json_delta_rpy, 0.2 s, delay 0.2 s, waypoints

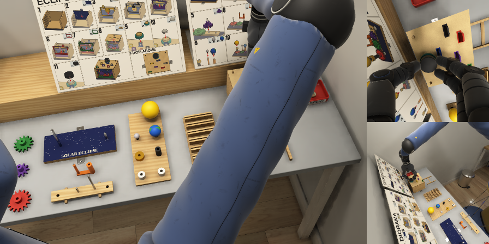R 934 -141 155, -1 -1 -100, -97 -23 1, 30, tips 0 -27 177, 15 25 178, -15 25 178. Base. Camera 52 -385 1096, 50 30 -81, 44 -90 -6

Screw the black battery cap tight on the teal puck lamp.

{"arm": {"position": {"x": -1.5, "y": 1.5, "z": -0.7}, "rotation": {"roll": 0.7, "pitch": -0.1, "yaw": 44.3}, "thumb": {"thumb_x": 0.0, "thumb_y": 0.1, "thumb_z": -0.1}, "index": {"index_x": 0.0, "index_y": -0.8, "index_z": -0.3}, "middle": {"middle_x": 0.0, "middle_y": -0.4, "middle_z": -0.4}}}
